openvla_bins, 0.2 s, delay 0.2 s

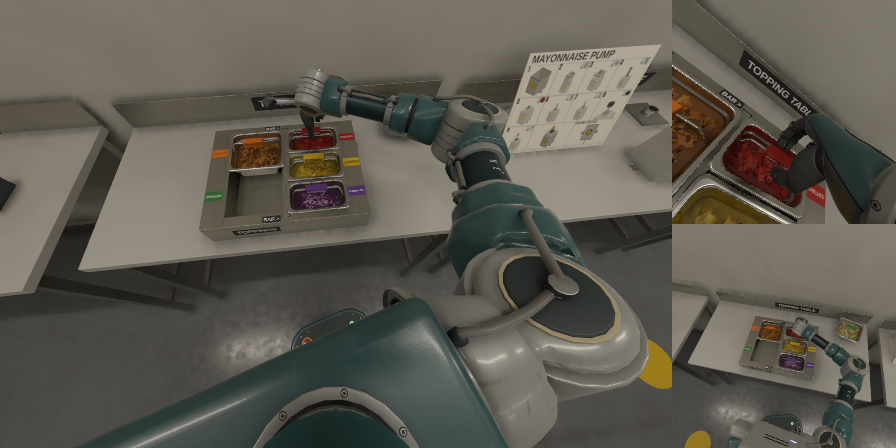R -81 -298 706, -1 41 91, -14 -90 40, 32, tips 15 23 124, 24 70 125, 7 71 126, -10 41 63, -21 39 56. Base. Camera 617, 0 -44 -90

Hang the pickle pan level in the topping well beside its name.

154 112 119 128 131 135 84 128 128 128 128 128 128 128 128 128 128 128 128 128 128 129 128 128 128
